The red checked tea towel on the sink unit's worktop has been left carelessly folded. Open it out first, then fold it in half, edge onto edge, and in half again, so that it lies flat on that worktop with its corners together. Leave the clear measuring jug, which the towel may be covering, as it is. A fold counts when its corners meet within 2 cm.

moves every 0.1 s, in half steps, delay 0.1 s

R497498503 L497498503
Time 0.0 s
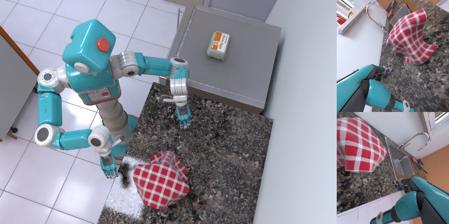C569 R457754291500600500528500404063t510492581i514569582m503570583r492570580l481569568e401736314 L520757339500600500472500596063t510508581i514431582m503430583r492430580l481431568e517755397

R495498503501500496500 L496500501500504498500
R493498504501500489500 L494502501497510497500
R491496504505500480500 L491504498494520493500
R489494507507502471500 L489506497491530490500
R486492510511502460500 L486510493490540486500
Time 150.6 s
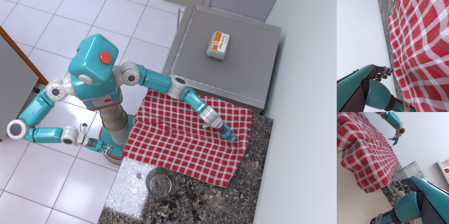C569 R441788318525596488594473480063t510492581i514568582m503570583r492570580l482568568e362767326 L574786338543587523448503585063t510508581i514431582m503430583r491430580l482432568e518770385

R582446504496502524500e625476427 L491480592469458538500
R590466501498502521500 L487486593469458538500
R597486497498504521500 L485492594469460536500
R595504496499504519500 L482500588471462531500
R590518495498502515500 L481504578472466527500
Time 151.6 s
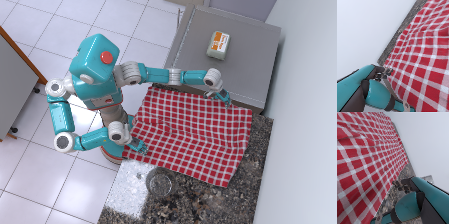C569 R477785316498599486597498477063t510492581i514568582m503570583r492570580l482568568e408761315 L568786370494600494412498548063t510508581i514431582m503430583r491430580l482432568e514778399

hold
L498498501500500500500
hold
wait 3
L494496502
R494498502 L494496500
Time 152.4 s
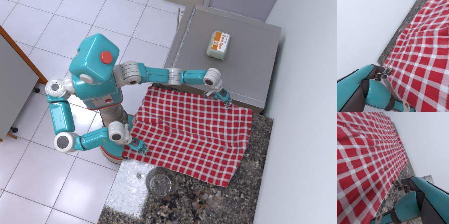C569 R477785316498599486597498477063t510492581i514568582m503570583r492570580l482568568e408761315 L568786370494600494412498548063t510508581i514431582m503430583r491430580l482432568e514778399

hold
hold
hold
L498502501505504496500
L499504498510508491500
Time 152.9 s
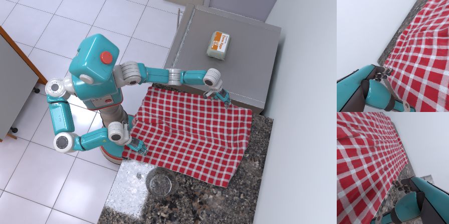C569 R476785316498599486597498477063t510492581i514568582m503570583r492570580l482568568e407761315 L568786370495600495413498548063t510508581i514431582m503430583r491430580l482432568e514778399

L502510493518514482500
L503516489526520476500
L506520486533526470500
L508524485538530466500
L507526488539530468500
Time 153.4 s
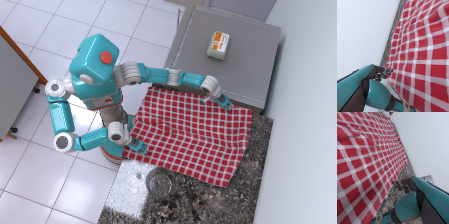C569 R476785315498599486597498477063t510492581i514568582m503570583r492570580l482568568e407761315 L570790367515598515422502562063t510508581i514431582m503430583r491430580l482432568e513779400

L505528488535528469500
L504530491526522476500
L500530494518516482500
L499530498510508491500
L498528501
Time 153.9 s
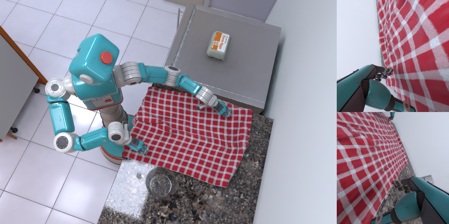C569 R476785316498599486597498477063t510492581i514568582m503570583r492570580l482568568e407761315 L573797365540585533436500577063t510508581i514431582m503430583r491430580l482432568e511781402

L497518503
hold
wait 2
L496500501
L496504501
hold
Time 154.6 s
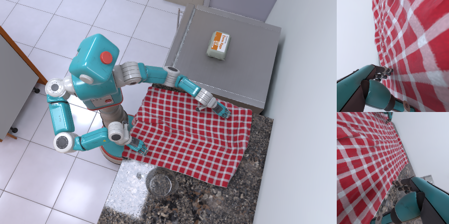C569 R476785316498599486597498477063t510492581i514568582m503570583r492570580l482568568e407761315 L573801365541585533436500577063t510508581i513430582m503430583r491430580l482432568e510782402

hold
hold
L499502502i502500500
hold
Li502501500
Li503501500
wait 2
L502504501
L514502498i503500500
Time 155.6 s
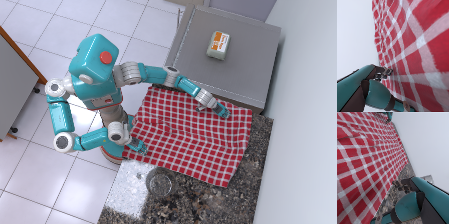C569 R476785316498599486597498477063t510492581i514568582m503570583r492570580l482568568e408761315 L573801365541585533436501577063t510508581i513431582m503430583r491430580l482432568e510782402

L528502496502500499500
L541502492i504499500
L549504490
L554502491i503498499
L548502495502500499500
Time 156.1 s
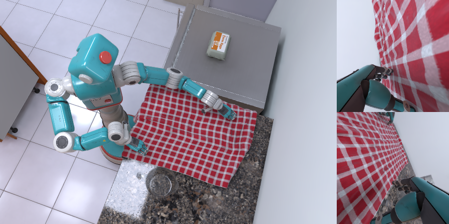C569 R476785316498599486597498477063t510492581i514568582m503570583r492570580l482568568e408761315 L583801362542585533437501577063t510508581i514431582m503430583r491430580l482432568e515776395

L537502498i503499500
L523502500
L509502502500498500500
hold
hold
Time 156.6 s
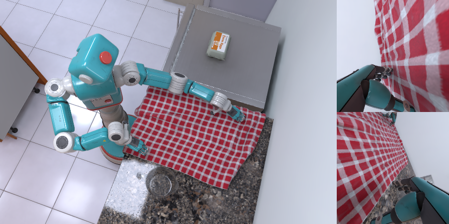C569 R476785316498599486597498477063t510492581i514568582m503570583r492570580l482568568e408761315 L590801361542584533436502577063t510508581i515430582m503430583r491430580l482432568e518772389

hold
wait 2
Li502501500
Li501501500
hold
hold
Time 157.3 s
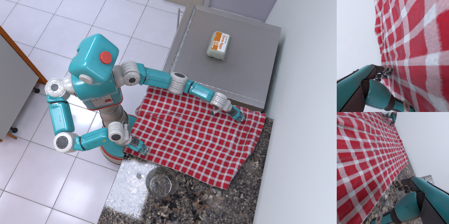C569 R476785316498599486597498477063t510492581i514568582m503570583r492570580l482568568e408761315 L590801361542584533436502577063t510508581i515429581m503430583r491430580l482432568e518772389

L492486502i501502501
L489472499502502501500
L480456487502504501500i500501501
L466446474502506501500i499500500
L445456453501512502500
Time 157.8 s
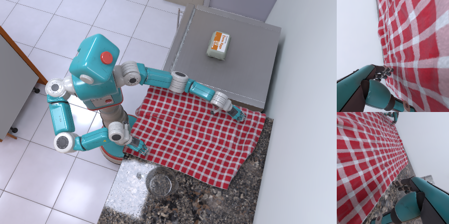C569 R476785315498599486597498477063t510492581i514568582m503570583r492570580l482568568e407761315 L588795359542584534438500578063t510508581i515431582m503430583r491430580l482432568e518771390

L429474433500518500500i499500500
L422486422500522500500
L421488419500524500500
L421492419500524500500
L421496419500522500500
